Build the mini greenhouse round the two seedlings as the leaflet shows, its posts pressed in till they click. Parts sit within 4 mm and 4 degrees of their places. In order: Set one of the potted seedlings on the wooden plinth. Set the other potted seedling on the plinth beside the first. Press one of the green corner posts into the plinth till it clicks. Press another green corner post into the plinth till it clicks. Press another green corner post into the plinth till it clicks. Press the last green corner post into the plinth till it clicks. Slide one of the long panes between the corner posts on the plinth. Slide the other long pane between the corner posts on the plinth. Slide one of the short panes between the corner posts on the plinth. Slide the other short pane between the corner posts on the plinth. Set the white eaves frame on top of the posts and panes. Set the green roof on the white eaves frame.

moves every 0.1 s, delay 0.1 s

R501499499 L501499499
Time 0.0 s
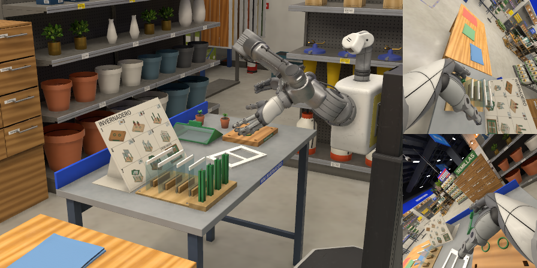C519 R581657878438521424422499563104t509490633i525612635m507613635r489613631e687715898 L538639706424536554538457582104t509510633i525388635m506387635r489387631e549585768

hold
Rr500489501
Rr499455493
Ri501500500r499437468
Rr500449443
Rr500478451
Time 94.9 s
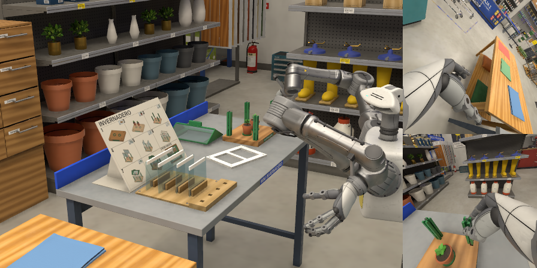C519 R591678886446576537555499583005t516535633i517564635m507549567r489546560e689646855 L578677594410536525508457590104t509510633i525388635m506387635r489387631e567623656

R501502500500500499500t506535484
R501503500t506535484
R501504500t506535484
R501505499t506535484
R501506499t506535484
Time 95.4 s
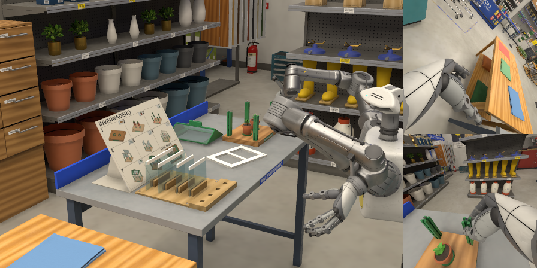C519 R591681886447576537555498583005t516535633i517564635m507549567r489546560e689646856 L578677594410536525508457590104t509510633i525388635m506387635r489387631e567623656

R501507499t506535484
R501510499t506535484
R501512499t506535484
R501512499t506535484
R501513499t505535484
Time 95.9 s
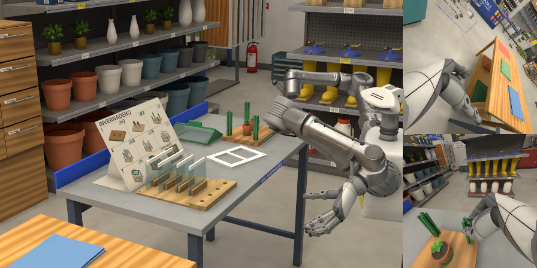C519 R591685886447576537556498583005t516535633i517564635m507549567r489546560e689647856 L578677594410536525508457590104t509510633i525388635m506387635r489387631e567623656

Rt504535484
R499509502t504535484
R500503501t504534484
R500500501t504535484
R500499501t504535484i508464480
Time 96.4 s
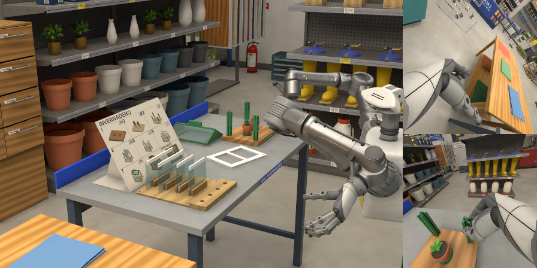C519 R591685886447576537556498583004t516536633i517564635m507549567r489546560e688647856 L578677593410536525508457590104t509510633i525388635m506387635r489387631e567623656

Rt504535484
Rt504535484
Rt504535484
Rt504535484
Rt504535484
Rt502520493i504479492
Rt500502500i500498500
Rt500499500i500501500
hold
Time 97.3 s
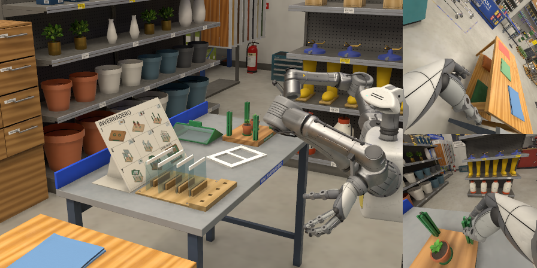C519 R591685886447576537556498583007t516534634i517566636m507549567r489546560e689647856 L578677594410536525508457590104t509510633i525388635m506387635r489387631e567623656

Rt500500499i500500499
Ri500500499
Rt499497500i499504500
Rt499496500i499504500
R502497498t499495500i499505500m500500502r500499503
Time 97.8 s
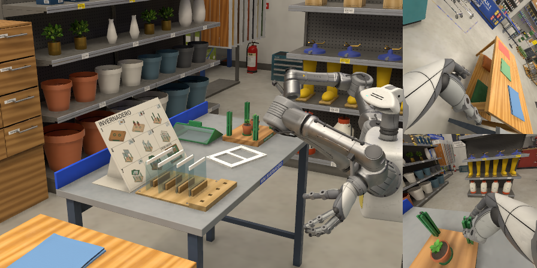C519 R591685886447576537555498583011t515531633i517569635m507549567r489546560e688647856 L578677594410536525508457590104t509510633i525388635m506387635r489387631e567623656

R503494497i500504500m500497505r500498506
R506489495t500499501m500500506r500498508
R509481493t500500501m500498506r500498507
R510474493m499500507r500499505
R509469494
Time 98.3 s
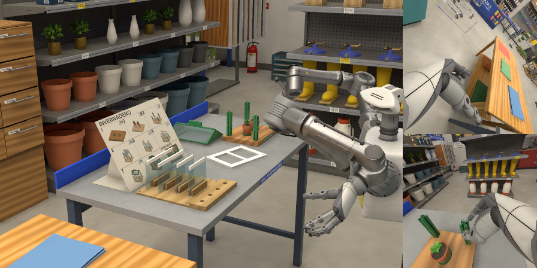C519 R594679884447576537555498583016t515528634i516574635m507546575r489543569e690647855 L578677594410536525508457590104t509510633i525388635m506387635r489387631e567623656

R506470496m500501504
R503478497e499493498
R501487498
R500494499
hold
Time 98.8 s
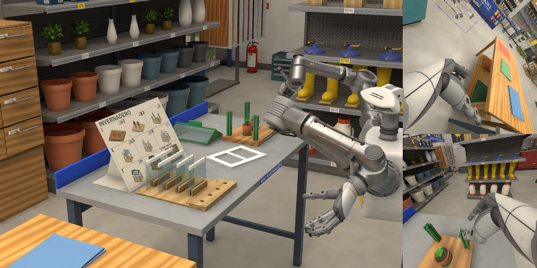C519 R596668883447576537555498583016t515528634i516574635m507547580r489543571e692644854 L578677594410536525508457590104t509510633i525388635m506387635r489387631e567623656

hold
R501498499
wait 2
Rt500499500i500501500
Rt499492501i501510502m499501510
Rt496479502i503523503m498512534
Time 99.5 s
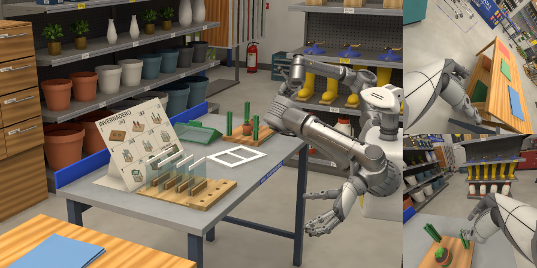C519 R596668883447576537555498583017t515528634i516574635m507547580r489543571e692644854 L578677594410536525508457590104t509510633i525388635m506387635r489387631e567623656

Rt495469500i507531500m497539550
Rt496472497i505525497m500560540
Rt498483497i506515497m502548518
Rm502529503
hold
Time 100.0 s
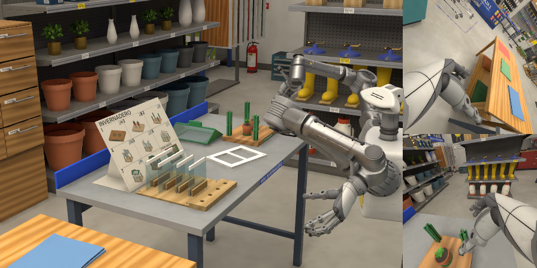C519 R596668883447576537555498583098t509492634i523611635m506602635r489543571e692644854 L578677594410536525508457590104t509510633i525388635m506387635r489387631e567623656

hold
B501497502
B507489510
B514476521
B522464532
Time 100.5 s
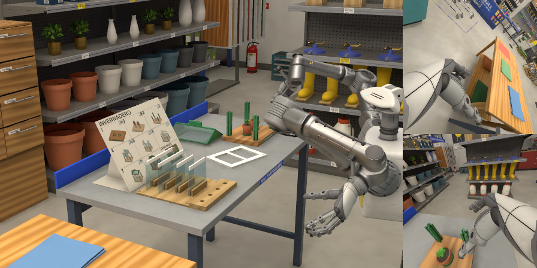C519 R594667883446576537554498584104t509490633i526611635m506613635r489543571e690644857 L579677594410536524507457590104t509510633i525388635m506387635r489387631e567623656

B527456539
B530452543
B530452544
B528456540
B523464533
